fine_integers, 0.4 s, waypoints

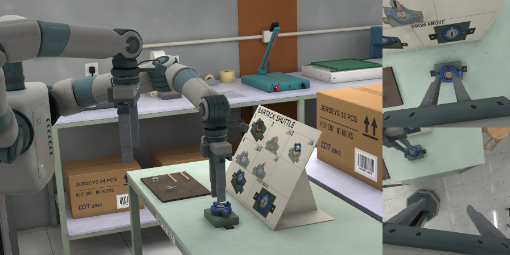R 440 -351 289, 0 0 -100, 0 -100 0, 128. L 647 -106 75, 0 0 -100, 35 -94 0, 35. Base. Camera 656 -1825 694, -4 97 -23, 100 3 -5
43986,-35054,28859,-31380,-14,46,12800,64741,-10585,7508,-30902,-5506,-48,3472,0,0,0

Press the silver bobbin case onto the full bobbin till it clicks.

43971,-34949,28901,-31385,-13,41,12800,56542,2863,7636,-30439,-7654,14,3472,-2,-3,0
